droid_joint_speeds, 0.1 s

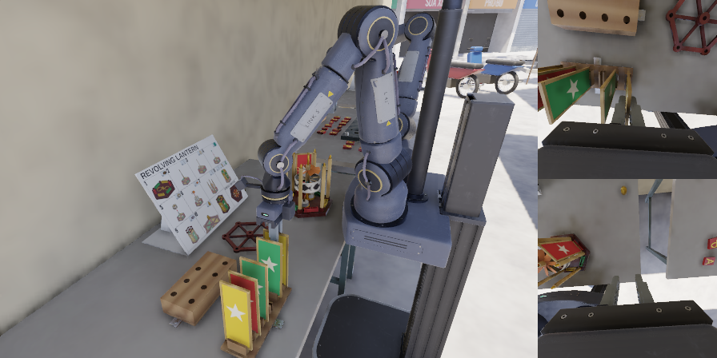R joints 14 -4 2 106 -21 75 -7, 340 -350 1148, 0 -1 -100, 0 -100 1, 28. L joints -23 11 -68 124 -7 38 -39, 273 412 987, 0 1 -100, -1 -100 -1, 7. Torso joints 584. Base. Camera 8 988 1460, 40 -81 -43, -90 -43 -2

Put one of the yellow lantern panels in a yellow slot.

[0.00, 0.00, 0.00, 0.00, 0.00, 0.00, 0.00, 0.75, 0.00, 0.00, 0.00, 0.00, 0.00, 0.00, 0.00, 1.00, 0.000, 0.000, 0.000, 0.00]
